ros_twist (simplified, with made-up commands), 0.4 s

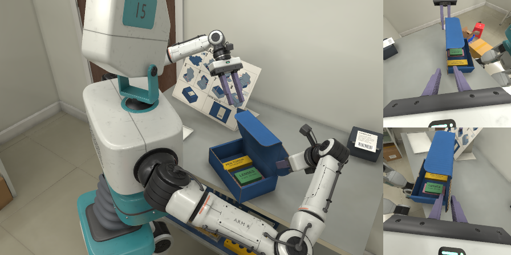R 511 -131 154, 3 67 -74, 100 -1 2, 24. L 510 191 217, 1 -69 -73, -100 -8 6, 40. Base. Camera -132 -753 951, 34 72 -61, 91 -42 1

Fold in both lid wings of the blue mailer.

right_twist: {linear: {x: 0.000, y: -0.023, z: 0.014}, angular: {x: 0.00, y: 0.00, z: -0.01}}
right_gripper: {position: 0.024}
left_twist: {linear: {x: 0.012, y: 0.004, z: -0.016}, angular: {x: 0.04, y: -0.14, z: -0.18}}
left_gripper: {position: 0.040}
cmd_vel: {linear: {x: 0.000, y: 0.000}, angular: {z: 0.000}}
